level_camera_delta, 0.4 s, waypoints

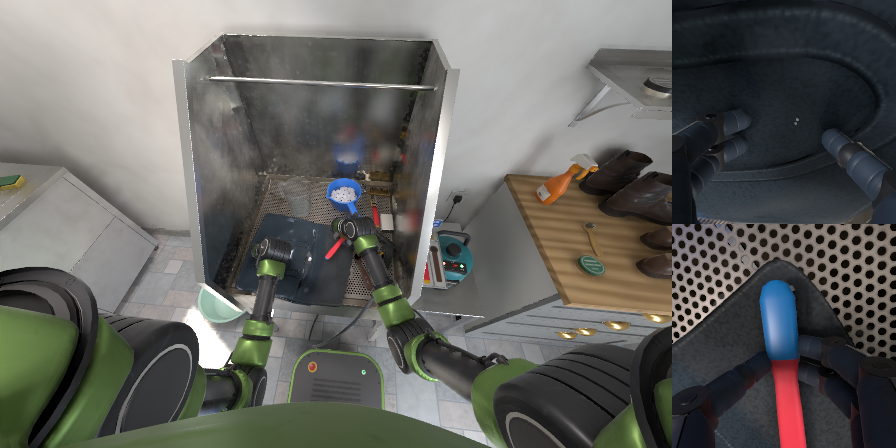R 28 804 487, 3 98 21, 79 10 -60, 15, tips 0 -17 145, 12 17 145, -12 15 146. L -244 805 410, 3 94 34, -98 -4 20, 57, tips 0 39 146, 12 -34 146, -12 -36 146. Base. Head 5 55. Camera 1651, 0 82 57, 100 0 0

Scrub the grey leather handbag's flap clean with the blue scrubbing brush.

R500501500500500500485t500527486i500477490m500480491 L501505500500500499499t500497500i500496502m500500500 B500500500 E499500
